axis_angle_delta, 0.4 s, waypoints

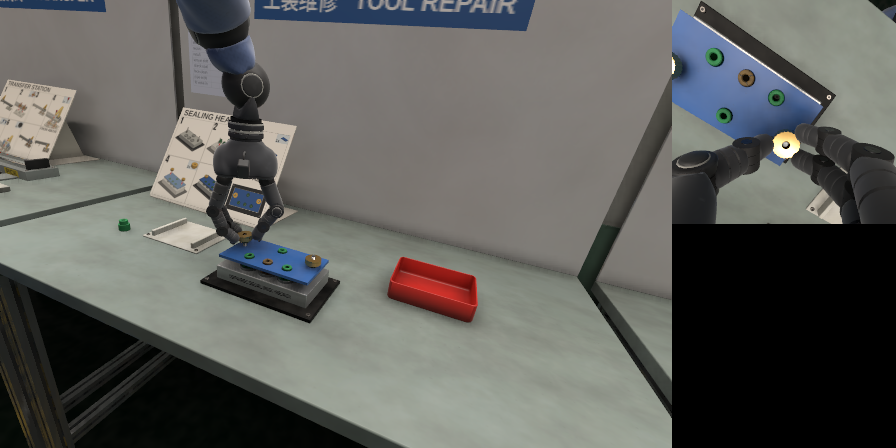R 532 -560 89, 0 0 -100, -35 94 0, 19, tips 0 -22 176, 15 21 178, -15 19 177. Base. Camera 10 -823 351, 92 15 -37, 21 -97 11

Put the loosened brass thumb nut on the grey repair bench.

position: 1.5 0.2 2.4; rotation: 0.03 0.01 -1.00 2.5; gripper: 0.4; thumb: 0.0 0.8 -0.2; index: 0.0 -0.8 -0.2; middle: 0.0 -0.6 -0.2
base: 0.0 0.0 0.0
